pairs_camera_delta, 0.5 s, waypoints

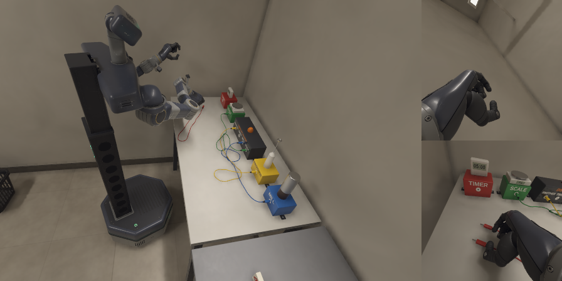R -103 -283 1539, -6 40 92, 97 22 -3, 12, tips 18 28 106, 17 66 107, 7 43 74, -10 40 66, -21 39 59. L -199 -572 1325, 79 -16 59, -28 77 57, 12, tips 17 -28 107, 17 -67 108, 6 -43 74, -10 -40 66, -22 -39 59. Base. Camera 872, 14 -73 -66

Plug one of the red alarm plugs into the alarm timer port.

R: position x=-9 y=+1 z=+13 rotation rx=+0.4 ry=-0.2 rz=-0.4 grip=-1 thumb thumb_x=+0 thumb_y=+0 thumb_z=+0 index index_x=+0 index_y=+0 index_z=+0 middle middle_x=+0 middle_y=+0 middle_z=+0 ring ring_x=+0 ring_y=+0 ring_z=+0 little little_x=+0 little_y=+0 little_z=+0 | L: position x=+0 y=+0 z=+0 grip=-1 thumb thumb_x=-1 thumb_y=+0 thumb_z=+0 index index_x=+0 index_y=+1 index_z=-1 middle middle_x=+0 middle_y=+0 middle_z=+0 ring ring_x=+0 ring_y=+0 ring_z=+0 little little_x=+0 little_y=+0 little_z=+0 | base forward=+0 left=+0 turn_left=+0.0
